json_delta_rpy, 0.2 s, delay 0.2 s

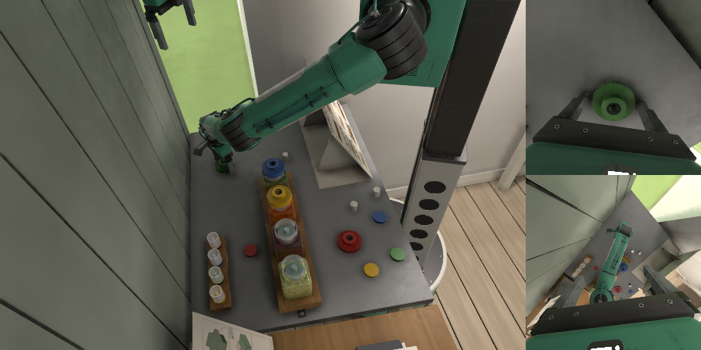R 594 187 613, 0 0 -100, -20 -98 0, 110. L 632 105 16, 0 0 -100, 82 -57 0, 92. Base. Camera 63 951 1062, 29 -59 -75, -95 -30 -13

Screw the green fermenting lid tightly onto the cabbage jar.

{"left": {"position": {"x": 0.2, "y": 0.4, "z": 1.3}, "rotation": {"roll": -0.1, "pitch": 0.1, "yaw": 0.2}, "grip": 0.54}}
